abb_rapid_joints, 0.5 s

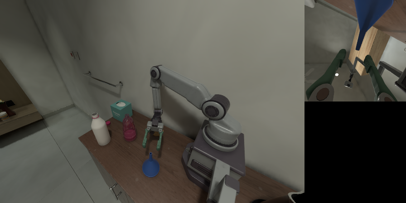R joints 8 71 118 59 76 -8, 235 149 143, -42 89 -17, -90 -43 -2, 50. Camera 53 388 569, 51 -69 -52, -80 -59 0
MoveAbsJ [7.7,70.9,117.6,58.5,75.5,-8.4], vmax, fine, tool0;
g_MoveTo 50.2;

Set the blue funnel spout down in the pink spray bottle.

MoveAbsJ [3.5,79.8,114.4,64.2,73.6,-13.9], vmax, fine, tool0;
